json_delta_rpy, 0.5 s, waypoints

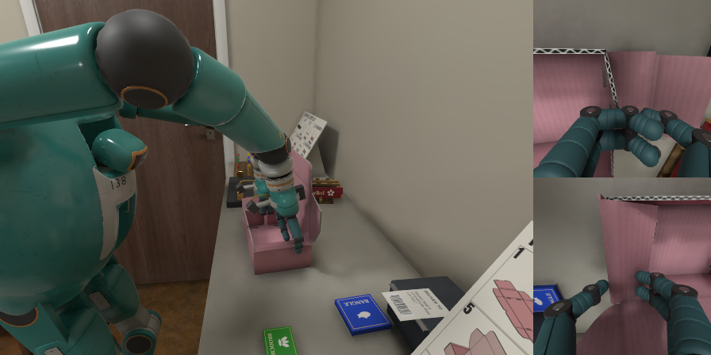R 535 -96 72, 21 8 -97, -13 99 5, 36, tips 0 -27 146, 12 26 147, -12 26 146. L 488 117 26, 3 18 -98, -5 98 17, 0, tips 0 31 129, 12 23 93, -12 23 90. Base. Camera 430 -646 425, 8 94 -33, 100 -9 -2

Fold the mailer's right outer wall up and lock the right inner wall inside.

{"right": {"position": {"x": -1.1, "y": -0.6, "z": -5.4}, "rotation": {"roll": -11.7, "pitch": -6.5, "yaw": 14.5}, "grip": 0.28, "thumb": {"thumb_x": 0.0, "thumb_y": -0.2, "thumb_z": -0.1}, "index": {"index_x": 0.0, "index_y": -0.1, "index_z": 0.0}, "middle": {"middle_x": 0.0, "middle_y": -0.6, "middle_z": -0.4}}, "left": {"position": {"x": -1.7, "y": 1.2, "z": -9.2}, "rotation": {"roll": 0.5, "pitch": 0.5, "yaw": 0.1}, "thumb": {"thumb_x": 0.0, "thumb_y": -0.1, "thumb_z": 0.4}, "index": {"index_x": 0.0, "index_y": -1.5, "index_z": 3.7}, "middle": {"middle_x": 0.0, "middle_y": -1.6, "middle_z": 3.7}}, "base": {"forward": 0.0, "left": -0.1, "turn_left": 0.0}}
